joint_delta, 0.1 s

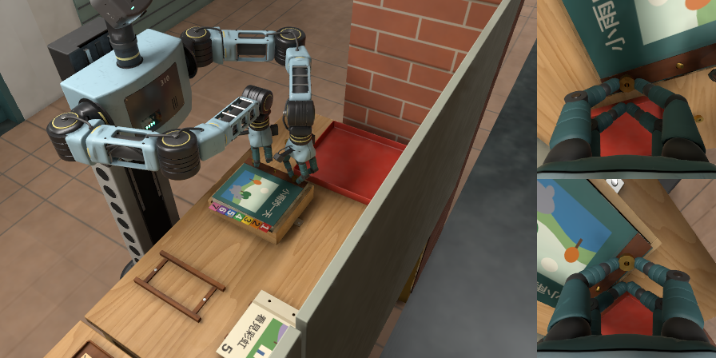R joints 91 -12 -97 83 -89 83 142, 344 151 91, 0 0 -100, -67 74 0, 15, tips 19 -15 130, 19 16 130, -19 6 127, -19 -6 127. L joints 85 42 -90 101 -94 87 -140, 476 155 91, 0 0 -100, -95 32 0, 15, tips 19 16 130, 19 -15 130, -19 -6 127, -19 6 128. Torso joints 681. Base. Camera 954 -671 1048, -41 57 -71, 84 54 -5

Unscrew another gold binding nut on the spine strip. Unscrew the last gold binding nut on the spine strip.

R498489502503498502162485t500508497i500484494m500494497r500506497 L502511496530499501869485t500490496i500516493m500506497r500494497 B500500500
